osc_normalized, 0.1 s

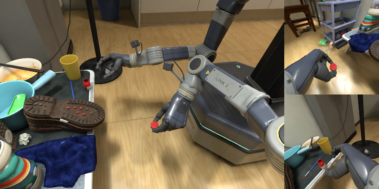R 652 -132 331, 80 33 -50, 43 -90 9, 45, tips 15 17 124, 24 77 125, 6 77 125, -10 40 66, -22 39 60. L 482 157 308, 48 -18 -86, -29 -95 4, 10, tips 15 -30 124, 16 -65 125, 6 -45 63, -10 -43 56, -22 -42 51. Camera 603 472 794, -15 -68 -71, -98 18 3

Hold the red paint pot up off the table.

[0.051, 0.014, -0.036, 0.055, -0.003, -0.037, 0.05, 0.000, 0.000, 0.000, 0.000, 0.000, 0.000, 0.000, 0.000, 0.000, 0.000, 0.000, 0.000, 0.000, 0.000, 0.000, 0.006, -0.068, 0.062, 0.005, -0.036, -0.109, 1.00, 0.000, 0.000, 0.000, 0.000, 0.000, 0.000, 0.000, 0.000, 0.000, 0.000, 0.000, 0.000, 0.000, 0.000, 0.000]
